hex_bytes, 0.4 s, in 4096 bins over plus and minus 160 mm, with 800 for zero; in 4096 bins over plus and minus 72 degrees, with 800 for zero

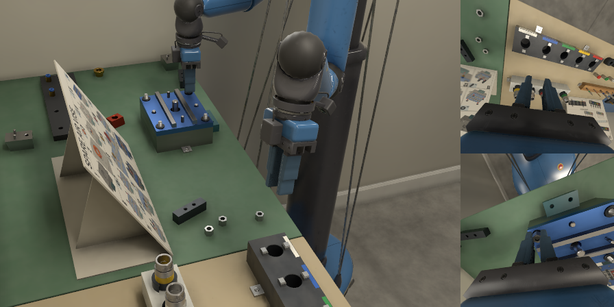R -82 761 1397, 0 100 0, 20 0 -98, 16. L 110 608 777, -9 96 -25, 48 -18 -86, 24. Base. Camera 1711, 2 58 82, 100 -4 0

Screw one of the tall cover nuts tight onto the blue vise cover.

800806802802804D52EC7800800800800800800BE9800800800
